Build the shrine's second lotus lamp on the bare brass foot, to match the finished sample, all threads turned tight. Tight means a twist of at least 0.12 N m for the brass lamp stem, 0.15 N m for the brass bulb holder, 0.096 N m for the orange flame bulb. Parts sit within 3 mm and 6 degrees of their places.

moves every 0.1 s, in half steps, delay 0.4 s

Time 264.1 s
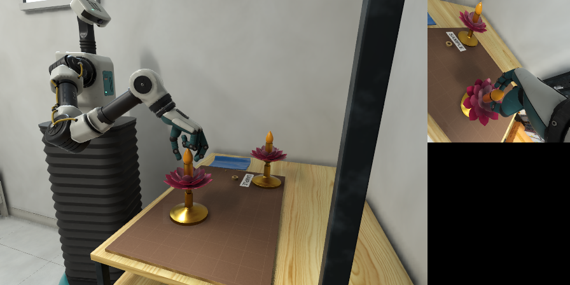C515 R483552410499600499598501522035t515522624i524572625m506572625r490540564l478540556e392539426

Rr500500501
R498496502500500500500l501499501
Rt500504500i500495500m500496500
Rt500511500i500488500m500489500
Rm500489500
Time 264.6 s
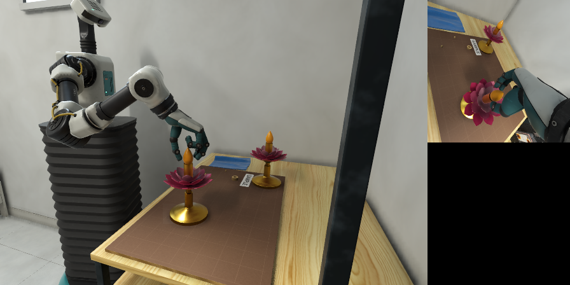C515 R483552410500600500593500536035t515522624i524572625m507573625r490540566l478540559e394537425

Rt500504499i499499499m500499499
Rt501511497i498498498m499499498r500500497l500500498
Rt502519493i498494497m499495496
R498496502500502498500t502520493i499491497m499492497r500500497l501500497
R500496502500520498500t502520493i499489497m500491497r500500497
R500496502500540500500t502519494r500500497l501501497
